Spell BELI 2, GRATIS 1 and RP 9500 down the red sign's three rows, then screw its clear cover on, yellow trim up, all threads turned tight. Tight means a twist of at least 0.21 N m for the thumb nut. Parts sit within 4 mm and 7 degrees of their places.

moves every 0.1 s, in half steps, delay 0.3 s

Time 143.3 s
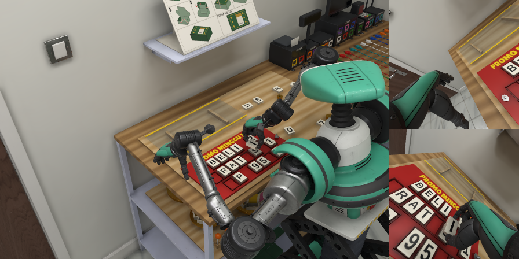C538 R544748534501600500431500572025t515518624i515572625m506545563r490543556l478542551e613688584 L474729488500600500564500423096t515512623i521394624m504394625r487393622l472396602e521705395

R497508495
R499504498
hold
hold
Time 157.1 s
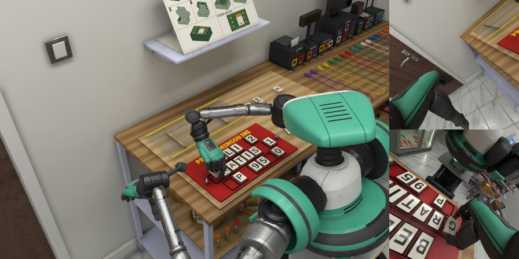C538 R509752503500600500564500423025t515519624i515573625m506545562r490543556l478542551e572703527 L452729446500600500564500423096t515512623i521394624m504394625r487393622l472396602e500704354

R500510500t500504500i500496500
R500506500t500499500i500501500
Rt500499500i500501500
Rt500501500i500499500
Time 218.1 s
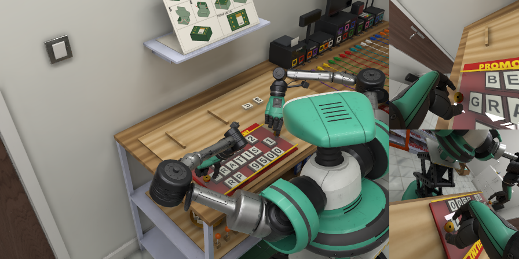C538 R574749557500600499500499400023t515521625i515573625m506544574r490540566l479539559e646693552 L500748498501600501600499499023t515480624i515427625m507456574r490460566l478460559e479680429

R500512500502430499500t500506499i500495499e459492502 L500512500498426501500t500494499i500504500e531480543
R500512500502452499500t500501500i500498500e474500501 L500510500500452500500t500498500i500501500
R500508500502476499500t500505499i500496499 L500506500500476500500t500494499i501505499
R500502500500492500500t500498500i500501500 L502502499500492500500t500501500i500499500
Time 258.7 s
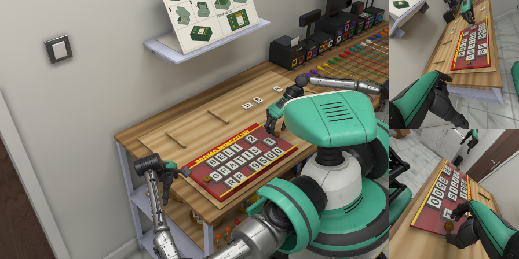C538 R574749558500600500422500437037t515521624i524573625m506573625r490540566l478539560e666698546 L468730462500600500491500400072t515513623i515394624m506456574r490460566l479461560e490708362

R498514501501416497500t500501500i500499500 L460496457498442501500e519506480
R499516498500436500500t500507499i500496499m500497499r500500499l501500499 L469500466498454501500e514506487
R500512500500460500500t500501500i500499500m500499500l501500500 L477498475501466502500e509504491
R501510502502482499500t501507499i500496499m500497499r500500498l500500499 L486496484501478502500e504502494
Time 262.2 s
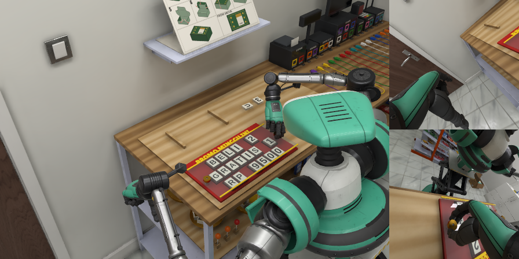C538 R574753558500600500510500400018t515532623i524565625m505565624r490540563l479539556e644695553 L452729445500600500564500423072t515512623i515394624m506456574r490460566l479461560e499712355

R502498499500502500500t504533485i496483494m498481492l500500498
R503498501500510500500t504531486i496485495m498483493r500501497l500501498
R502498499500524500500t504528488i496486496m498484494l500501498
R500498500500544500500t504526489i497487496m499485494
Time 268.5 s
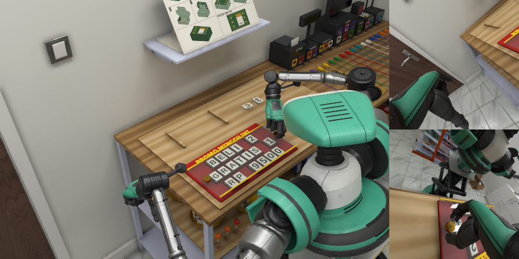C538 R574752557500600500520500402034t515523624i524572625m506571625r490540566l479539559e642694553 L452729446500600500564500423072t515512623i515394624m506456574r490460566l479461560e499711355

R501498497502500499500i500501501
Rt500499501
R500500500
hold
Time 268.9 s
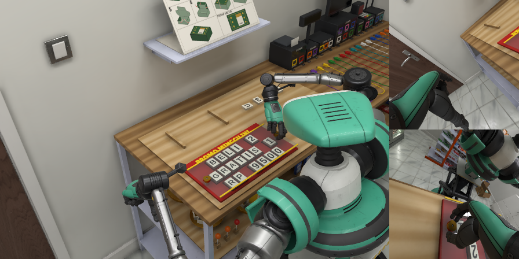C538 R574753557499600500527500404032t515524624i524571625m506571625r490540566l479539559e641694554 L452729446500600500564500423072t515512623i515394624m506456574r490460566l479461560e498712355

hold
hold
hold
Rt500504500i500496500m500498501
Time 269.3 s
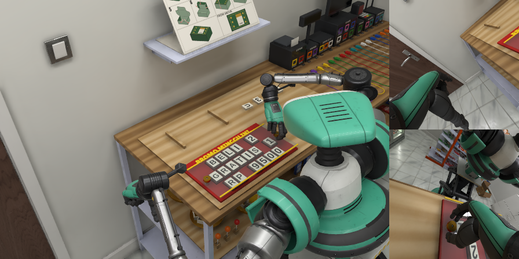C538 R574753557500600500527500404034t515523625i524572626m506572625r490540567l479539559e641694554 L452729445500600500564500423072t515512623i515394624m506456574r490460566l479461560e498712355

Rt500506500i500494500m500492501
Rt500506500i500494500m500489500
Rt500506500i500493500m500494500
Rt500502499i500498499m500499499r500500499
Rt501516495i499493497m500493496r500500498l500500499
Rt503529489i498488495m500486493r500500497l500500497
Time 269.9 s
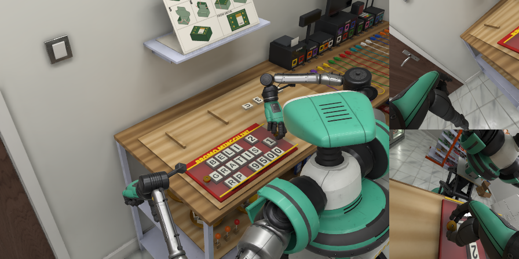C538 R574753557500600500527500404023t515527625i524566626m506564626r490540567l479539559e641694554 L452729446500600500564500423072t515512623i515394624m506456574r490460566l479461560e498712355

Rt503526491i498489497m500487495r500500497
R500498500t503527489i498489496m499486494r500500497
Rr500500497l501501498
Rt502526490i498489496m499487494r500500497l501501498
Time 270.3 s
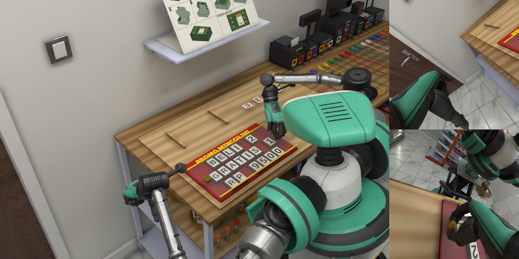C538 R574753557500600500527500404019t515529624i524563624m507564625r490540564l479539557e641694554 L452729446500600500564500423072t515512623i515394624m506456574r490460566l479461560e498712355

Rt502525491r500500497l501501498
Rt502524491r500500497l500500498
R501496497i499490497l500500498
Rt502523492m499488495r500501497l500500498
Rt502525491m499487495l500501498
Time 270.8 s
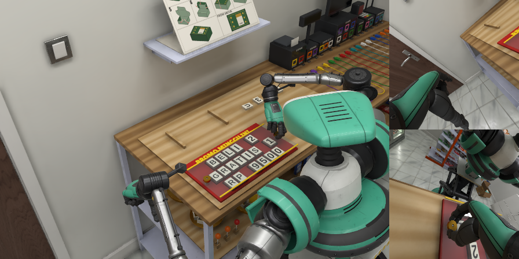C538 R574753557500600500527500404019t515530624i523563624m506564625r490540560l479541554e641694554 L452729446500600500564500423072t515512623i515394624m506456574r490460566l479461560e498712355

Rt503527489i498489496m499486494
Rt502524491i498491497m500488495r499501499
Rt502526490i498490497m500487494l500501499
R501496497500504500500t503530488i497488496m500485493r500502499
R501496497500512500500
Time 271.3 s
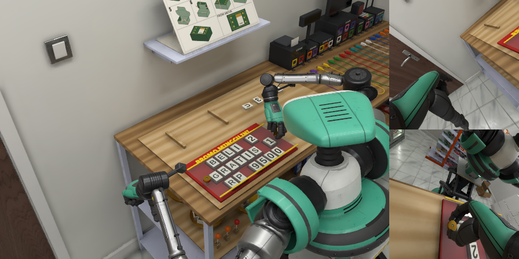C538 R574753557500600500527500404018t515530624i524562625m506564625r490541557l478541551e641694554 L452729446500600500564500423072t515512623i515394624m506456574r490460566l479461560e498712355

R501496497500526500500i498488496r500502499
R501496497498542501500t503529488e531500495
R499496498498546501500
R499496498500538500500t506528489i498490496m499486493
R499496498500524500500t508526490i497491497m499486494
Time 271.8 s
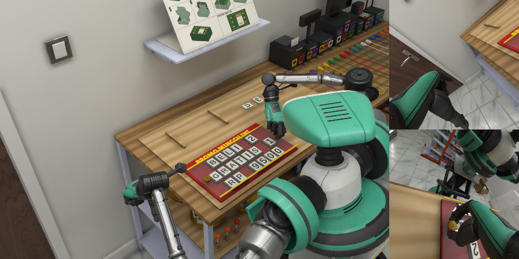C538 R574753557500600500514500401018t513530624i524562625m506564625r490543556l478542551e645695553 L452729446500600500564500423072t515512623i515394624m506456574r490460566l479461560e498712355

R499496498501512502500
Rt511525491m500487494
Rt512525491i498492497
hold
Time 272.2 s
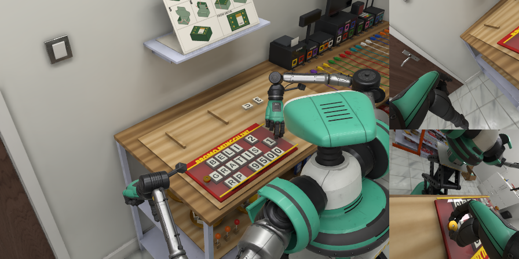C538 R574753557500600500490500400017t509530623i524561624m506564625r490543556l478542551e649695552 L452729446500600500564500423072t515512623i515394624m506456574r490460566l479461560e499712355

Rt513524491
hold
R497496499500506500500
R497496499500514500500
R497496499500528500500t512525491i497491497
R497496499500544500500e537502489
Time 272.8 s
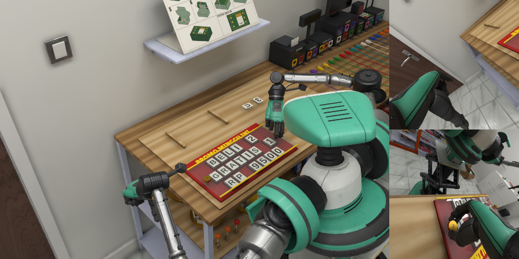C538 R574753557500600500489500401018t511530624i525561624m506564625r490543556l478542551e649695552 L452729446500600500564500423072t515512623i515394624m506456574r490460566l479461560e498712355

R501498497500546500500t513526490i497488496
R504496498500540500500
R504496498500526500500
R504498498500514500500t515527490
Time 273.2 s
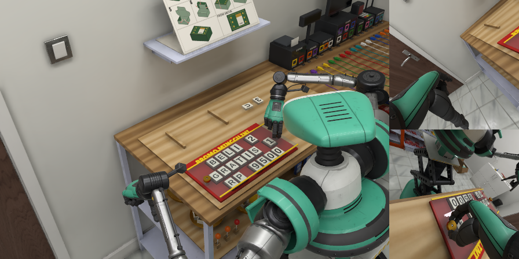C538 R573753557500600500467500406018t511530624i524563625m507562624r490543556l478542551e655696550 L452729445500600500564500423072t515512623i515394624m506456574r490460566l479461560e498713355

hold
Rt517527489
hold
Rt518526489
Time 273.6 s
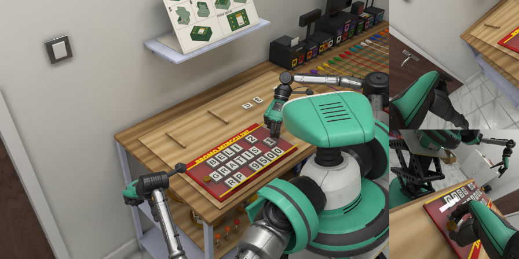C538 R573753557500600500453500412018t510530623i524562625m507563624r490543556l478542551e658697549 L452729446500600500564500423072t515512623i515394624m506456574r490460566l479461560e498712355

hold
R504496498500498500500t510514496i499494498m499494498
R504496498500490500500t499500500i500499500m500499500
R504498498502484499500t500499500i500501500m500501500
R504498498502482499500t500499500i500502500m500502500
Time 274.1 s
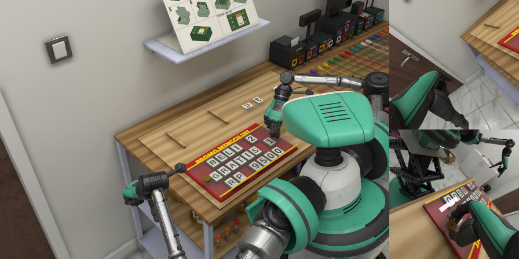C538 R573753557500600500453500412018t510530623i524562625m507563624r490543556l478542551e658697549 L452729446500600500564500423072t515512623i515394624m506456574r490460566l479461560e498712355

R502498499500486500500t501499500i500502500m500502500
R500500500500492500500t501498500i500503500m500503500
R500498500t503491500i500509500m500508500r500498504l500498503e494490501
R502492499t505490500i500509500m500508500l500499503
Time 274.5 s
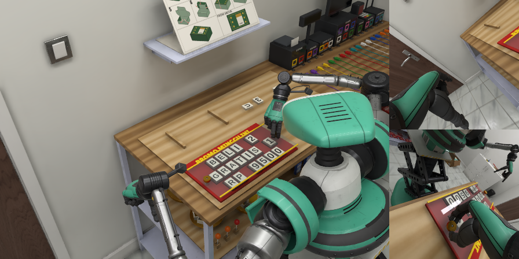C538 R574753557500600500463500407022t509527624i524564625m507565625r490543556l478542551e656697550 L452729445500600500564500423072t515512623i515394624m506456574r490460566l479461560e498712355

R502484499t504493500r500498507l501498506
R502478499m500503500r500500504l500499503
R499474503t502500500i499501500r500500503
R498480501r500500502l500500502
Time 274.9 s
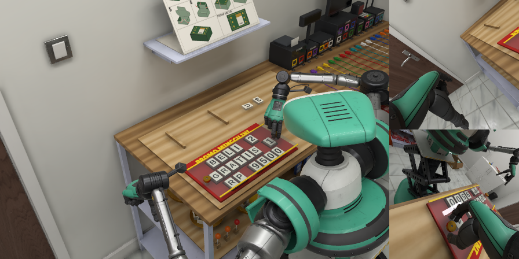C538 R574751557500600500465500406039t513519624i524573625m507573625r490541559l478541553e655695550 L452729446500600500564500423072t515512623i515394624m506456574r490460566l479461560e499712355

R499488498r500500502
Rr500500502
Rr500500502l500500502
hold
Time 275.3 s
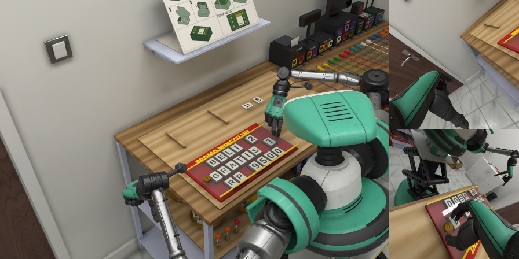C538 R574747557500600500465500406041t515518624i523574625m507575625r490541563l478540557e655694550 L452729446500600500564500423072t515512623i515394624m506456574r490460566l479461560e499712355

Rr500499501
Rr500499501l501499501
hold
hold
hold
R501500502
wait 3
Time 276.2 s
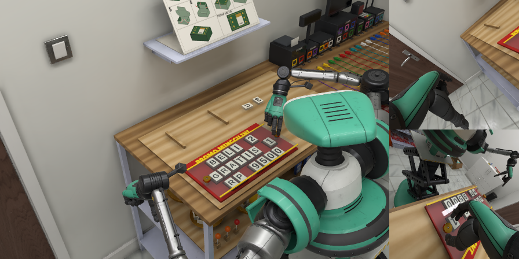C538 R574747557500600500465500406041t515518624i523574625m507575625r490540566l479539560e655694550 L452729445500600500564500423072t515512623i515394624m506456574r490460566l479461560e499712355

R500504500500486500500
R500510500500470500500t500507500i500498500m500497500r500500499l500500499
R500516500500450500500t500501500i500499500m500499500r500501500l500501500
R501520502500434500500t500505500i500498500m500498500r500500499e447496514
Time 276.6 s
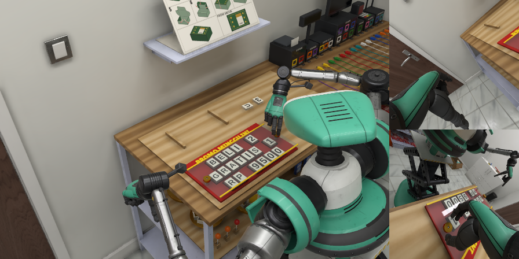C538 R574747557500600500469500405041t515518624i523574625m507575625r490540566l479539560e654694550 L452729445500600500564500423072t515512623i515394624m506456574r490460566l479461560e499712355

R501520502500438500500t501514497i500492499m499493498r500500498l500500498e448494511
R499518503502454499500t500500501i500500501m499500500r500499500l500499500e461496507
R500510500502476499500t501509498i500495499m500495499r500500499l500500499
R502506499500492500500t499493502i500503501m500502502r500500501l500500501
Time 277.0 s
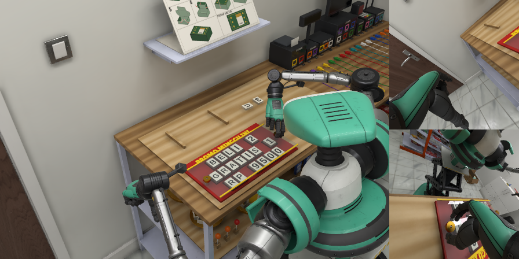C538 R574752558500600499510499400032t515525623i523571625m506571625r490540565l479540559e644694553 L452729446500600500564500423072t515512623i515394624m506456574r490460566l479461560e499712355

hold
R500500500500500500500t499493502m500503501r500500501
Rt500497500
hold
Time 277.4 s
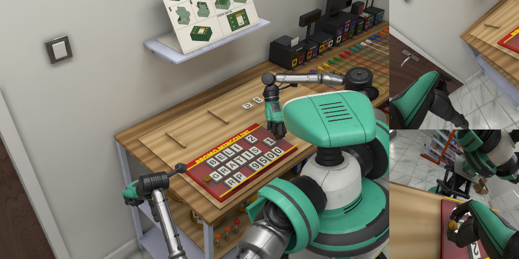C538 R574753558500600500521500402030t515525624i523571625m506570625r490540565l478539559e642694553 L452729446500600500564500423072t515512623i515394624m506456574r490460566l479461560e498712355

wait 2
R499498498
hold
R497498499
Rt500503500i500496500m500497500
R499500498t500508500i500494500m500491500
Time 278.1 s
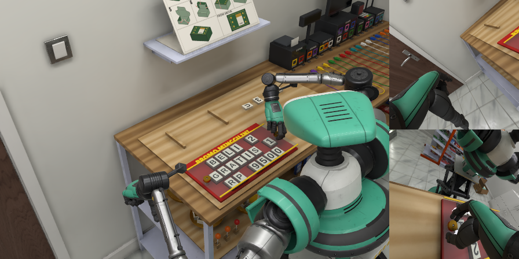C538 R574753558500600500521500402035t515522624i523571626m506572625r490540566l478539559e642694553 L452729445500600500564500423072t515512623i515394624m506456574r490460566l479461560e498712355

Rt500511500i500494500m500489500
Rt500504500i500494500m500495500
Rt500499500i500498500
Rt501515495i499492497m500492496r500500499l501500499
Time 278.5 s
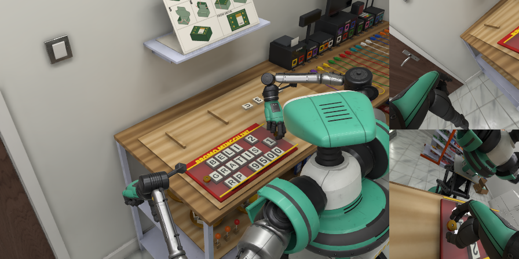C538 R573753557500600500521500402025t515526624i523567626m506566626r490540566l478539559e641694553 L452729445500600500564500423072t515512623i515394624m506456574r490460566l479461560e498712355

Rt503530488i498486495m499485493r500500497l501500497
Rt503530488i498486495
Rt503528490r500500497
Rr500500497l501500498
Rt502526490l501501498
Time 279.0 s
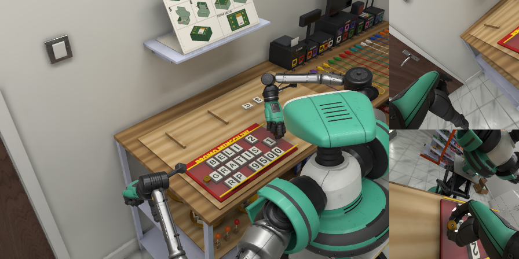C538 R573753557500600500521500402019t515530624i524564625m506563625r490540564l479539558e641694553 L452729446500600500564500423072t515512623i515394624m506456574r490460566l479461560e498712355

Rt502525491i498487496m501488495r500500497l500501498
Rt502524491i498488496m501489495r500500497l500500498
Rt502522492i498489496l500500498
R502498499500508500500t501523492r500501498l500501498
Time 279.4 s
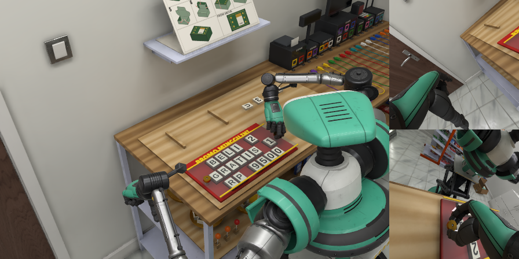C538 R573753557500600500521500402018t515530624i524564625m505563625r490540560l479540555e641694553 L452729446500600500564500423072t515512623i515394624m506456574r490460566l479461560e498712355

R502498499500518500500t501522492l500501498
R502498499500534500500i498489497m500489496r499501499
R500498500500544500500
R500498500500542500500t504524492i498489497m500488495r499501499l500501499
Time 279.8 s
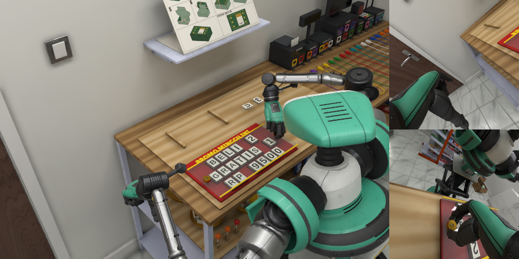C538 R573753557500600500514500401019t514530624i524564625m506563625r491540558l479541552e643694553 L452729446500600500564500423072t515512623i515394624m506456574r490460566l479461560e498712355

R500498500500532500500t507526491i498487496m499486494
R498498501501518502500t509528489i498486495m499485493
Rt510526490i497487495r500502499e505492497
R500498500500502500500t510525491i497488496m499487494
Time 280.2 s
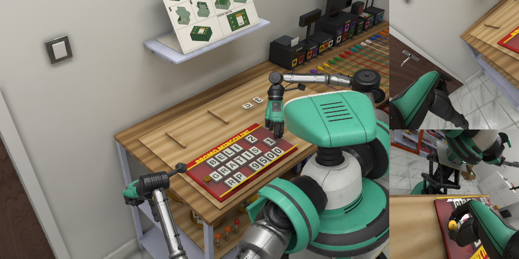C538 R574753557501600500486500401018t510530623i524563625m507564626r490541557l478542551e649696552 L452729445500600500564500423072t515512623i515394624m506456574r490460566l479461560e499712355

hold
Rt510524491m499488495
hold
Rt511523492m500490496
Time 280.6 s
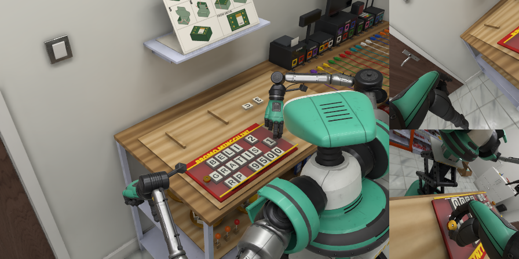C538 R574753557500600500483500401017t511530624i524563625m506562625r490543556l478542551e650695552 L452729445500600500564500423072t515512623i515394624m506456574r490460566l479461560e499712355

hold
hold
Rt511523492
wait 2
R503498501500510500500
R503498501500520500500
R503498501501536502500t512522492
R503498501501548502500
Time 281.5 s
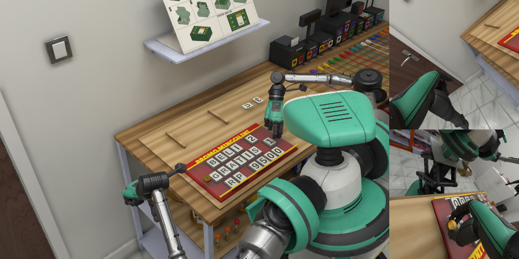C538 R573753557500600500481500402017t512530624i524564625m506562625r490543556l478542551e650695552 L452729445500600500564500423072t515512623i515394624m506456574r490460566l479461560e499712355

R504498500498544501500
R504498498498534501500
R504498498500520500500
R504498498500510500500t515522492
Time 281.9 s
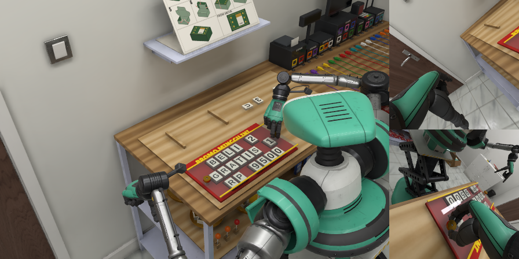C538 R573753557500600500455500411018t511531623i524563625m506563625r490543556l478542551e658697549 L452729445500600500564500423072t515512623i515394624m506456574r490460566l479461560e499712355

hold
Rm500491496
Rt516521492
hold
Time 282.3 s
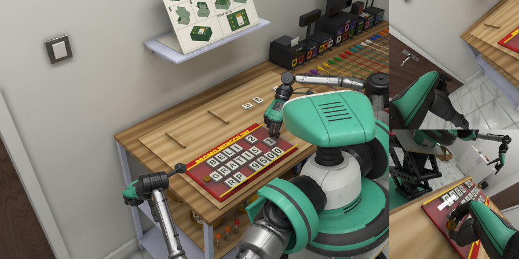C538 R573753558499600500447500415017t511531623i525564625m505561625r490543556l478542551e660697549 L452729446500600500564500423072t515512623i515394624m506456574r490460566l479461560e499712355

R504498498500500500500t512516495i497490497m500494497
R504498498500494500500t504505499i499497499m500498499
R504498498500486500500t500499500i500501500m500501500
R504498498502482499500t500498500i500501500m500501500
R504498498502484499500t501498500i500502500m500502500e485488505
R504500498500490500500t501498500i500502500m500502500
R502498499500494500500t501494500i500505499m500505499r500499501l500499501
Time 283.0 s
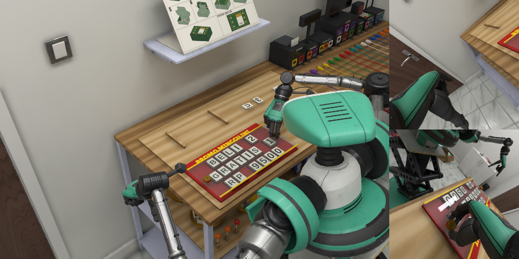C538 R573753558499600500454500411020t510530623i525565626m505563625r490543556l478542551e658697549 L452729446500600500564500423072t515512623i515394624m506456574r490460566l479461560e499712355

R502496499t503489501i499508500m501511500r500499502
R500490500t504491501r500498506l501498505
R500480500m501506500r500499504l500499504
R500472500t502499500l501498504
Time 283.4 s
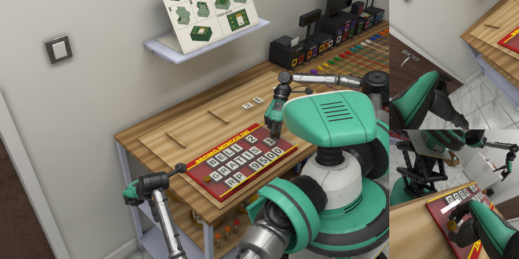C538 R574753557500600500460500409025t511527623i525568625m505566625r490543556l478542551e656696550 L452729445500600500564500423072t515512623i515394624m506456574r490460566l479461560e499712355

R502476499m500499500r500498503l501498503
R500486500r500498503l501499503
R500494500r500499503
Rr500500502
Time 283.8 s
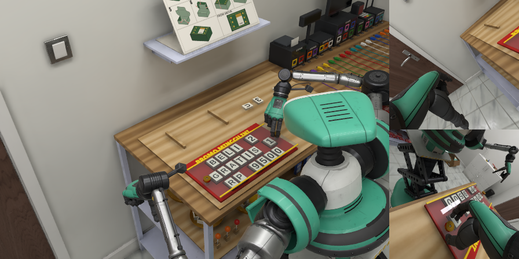C538 R574748557500600500460500408041t515519624i524574626m506575625r490541561l478539556e657695549 L452729445500600500564500423072t515512623i515394624m506456574r490460566l479461560e499712355

Rl500501501
Rr500501501
Rr500501501
Rl500500501
hold
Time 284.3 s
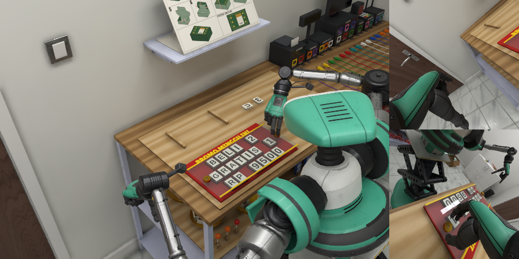C538 R574747557500600500460500408041t515519624i524574626m506575625r490540565l479539559e657695549 L452729445500600500564500423072t515512623i515394624m506456574r490460566l479461560e499712355

hold
R499500498
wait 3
R500506500500490500500t500501500i500499500
R500514500500482500500t501508499i499495499m500496499r500500499l500500499
